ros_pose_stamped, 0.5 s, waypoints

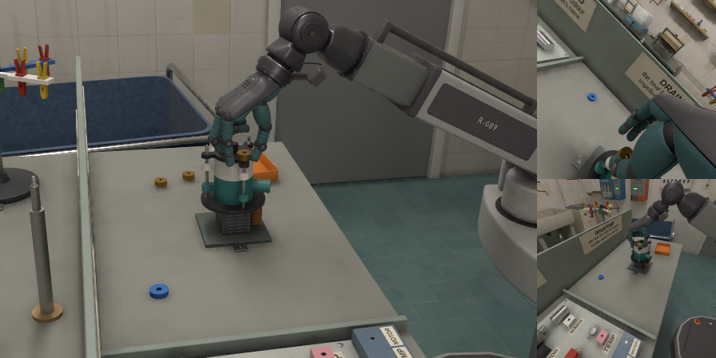R 664 160 174, 0 0 -100, 95 33 0, 31, tips 16 24 122, 23 70 123, 6 70 123, -9 31 78, -18 32 71. Base. Camera 734 1309 667, -9 -90 -42, -100 8 4
pose: {position: {x: 0.6640, y: 0.1597, z: 0.1737}, orientation: {x: -0.581, y: -0.814, z: 0.000, w: 0.002}}
gripper: {position: 0.0305}
thumb: {thumb_x: 0.0160, thumb_y: 0.0245, thumb_z: 0.1224}
index: {index_x: 0.0234, index_y: 0.0701, index_z: 0.1231}
middle: {middle_x: 0.0061, middle_y: 0.0699, middle_z: 0.1227}
ring: {ring_x: -0.0086, ring_y: 0.0312, ring_z: 0.0784}
little: {little_x: -0.0184, little_y: 0.0321, little_z: 0.0706}
base: {forward: 0.0000, left: 0.0000, turn_left: 0.000}

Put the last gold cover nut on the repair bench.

pose: {position: {x: 0.6585, y: 0.1447, z: 0.1744}, orientation: {x: -0.583, y: -0.812, z: -0.001, w: 0.002}}
gripper: {position: 0.0296}
thumb: {thumb_x: 0.0152, thumb_y: 0.0252, thumb_z: 0.1218}
index: {index_x: 0.0233, index_y: 0.0705, index_z: 0.1231}
middle: {middle_x: 0.0065, middle_y: 0.0700, middle_z: 0.1226}
ring: {ring_x: -0.0093, ring_y: 0.0317, ring_z: 0.0780}
little: {little_x: -0.0174, little_y: 0.0329, little_z: 0.0713}
base: {forward: -0.0005, left: -0.0002, turn_left: 0.000}
